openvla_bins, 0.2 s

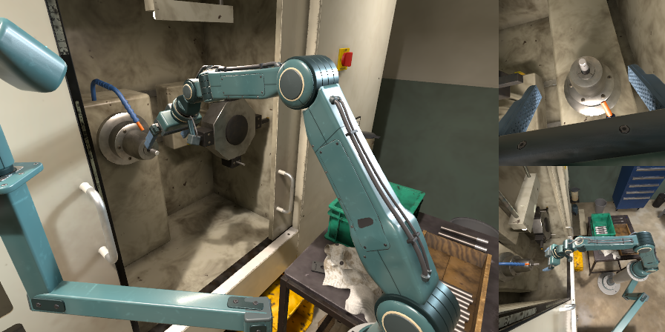R -238 -80 818, -53 44 72, -66 32 -68, 110. Camera 1418, 0 -91 -42

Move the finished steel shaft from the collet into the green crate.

113 133 145 128 128 128 162
